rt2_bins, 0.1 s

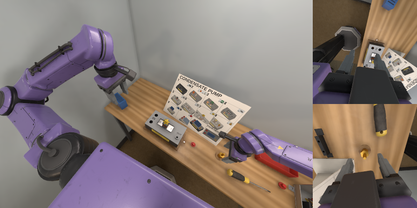R 398 -246 80, 0 0 -100, -100 2 0, 70. L 310 307 352, 1 -2 -100, 100 -8 1, 56. Base. Camera 116 34 688, 54 27 -80, 45 -89 0

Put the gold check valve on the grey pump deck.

0 128 128 124 128 128 128 64 128 128 128 128 128 128 102 128 128 128
